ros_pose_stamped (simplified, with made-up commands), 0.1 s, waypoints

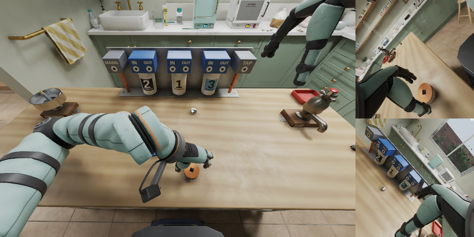R 441 -184 1126, 0 0 -100, 100 0 0, 81, tips 13 -10 103, 18 89 104, 3 90 105. L 343 -41 885, 0 0 -100, -19 98 0, 64, tips 13 -1 104, 18 -77 106, 4 -77 105. Camera 233 -1 1224, 64 0 -77, 0 -100 0
right_pose: {position: {x: 0.4413, y: -0.1845, z: 1.1263}, orientation: {x: -0.707, y: -0.707, z: 0.001, w: 0.001}}
right_gripper: {position: 0.0806}
right_thumb: {thumb_x: 0.0126, thumb_y: -0.0103, thumb_z: 0.1033}
right_index: {index_x: 0.0178, index_y: 0.0890, index_z: 0.1043}
right_middle: {middle_x: 0.0034, middle_y: 0.0896, middle_z: 0.1053}
left_pose: {position: {x: 0.3428, y: -0.0413, z: 0.8848}, orientation: {x: -0.093, y: 0.996, z: 0.001, w: 0.001}}
left_gripper: {position: 0.0636}
left_thumb: {thumb_x: 0.0127, thumb_y: -0.0010, thumb_z: 0.1045}
left_index: {index_x: 0.0177, index_y: -0.0772, index_z: 0.1058}
left_middle: {middle_x: 0.0035, middle_y: -0.0773, middle_z: 0.1053}

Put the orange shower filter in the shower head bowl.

right_pose: {position: {x: 0.4412, y: -0.1848, z: 1.1263}, orientation: {x: -0.711, y: -0.703, z: 0.001, w: 0.001}}
left_pose: {position: {x: 0.3420, y: -0.0418, z: 0.8803}, orientation: {x: -0.100, y: 0.995, z: -0.001, w: -0.001}}
left_gripper: {position: 0.0583}
left_thumb: {thumb_x: 0.0127, thumb_y: -0.0060, thumb_z: 0.1045}
left_index: {index_x: 0.0177, index_y: -0.0742, index_z: 0.1058}
left_middle: {middle_x: 0.0035, middle_y: -0.0723, middle_z: 0.1053}
